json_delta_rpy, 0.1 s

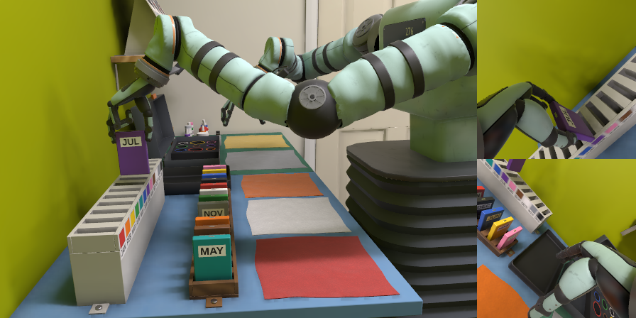R 415 -215 178, 0 0 -100, 100 0 0, 81, tips 13 -10 103, 18 89 104, 3 90 105. L 651 79 205, -1 1 -100, -100 0 1, 33, tips 13 -8 105, 13 -71 106, 5 -38 52. Base. Camera 480 829 345, -4 -97 -25, -100 5 -3

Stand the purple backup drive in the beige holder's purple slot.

{"left": {"position": {"x": 3.1, "y": 0.4, "z": -0.4}, "grip": 0.22}}
